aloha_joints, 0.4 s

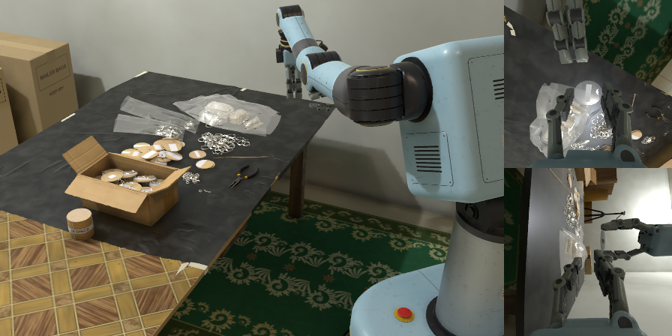R joints 74 -6 35 85 -71 -7, 768 45 514, 23 97 -5, 3 5 100, 22. L joints 99 -10 32 1 -106 79, 766 112 552, -5 -7 -100, -93 36 2, 48. Torso joints 15. Camera -774 849 1269, 81 -32 -50, -36 -93 1
[1.724, -0.180, 0.556, 0.025, -1.844, 1.387, 0.46, 1.293, -0.103, 0.607, 1.489, -1.246, -0.118, 0.21, 0.015]

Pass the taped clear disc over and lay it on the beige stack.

[1.725, -0.180, 0.553, 0.025, -1.843, 1.387, 0.42, 1.233, -0.166, 0.805, 1.397, -1.222, 0.039, 0.18, 0.015]
